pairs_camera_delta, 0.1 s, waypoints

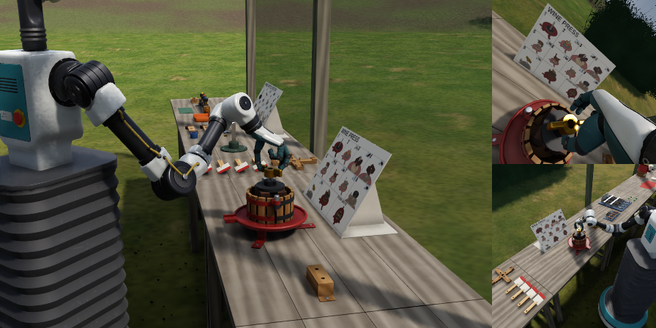R 77 6 1666, 1 96 28, 98 -6 17, 51, tips 15 14 124, 23 80 126, 6 80 125, -10 40 65, -22 40 58. Base. Camera 684, -1 -96 -28

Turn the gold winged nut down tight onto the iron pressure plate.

position x=+0 y=-19 z=-6 rotation rx=+0.0 ry=+0.0 rz=+0.0 thumb thumb_x=-1 thumb_y=+0 thumb_z=+0 index index_x=+0 index_y=+1 index_z=+0 middle middle_x=+0 middle_y=+1 middle_z=+0 ring ring_x=+0 ring_y=+0 ring_z=-2 little little_x=+0 little_y=-1 little_z=+1 | base forward=+0 left=+0 turn_left=+0.0
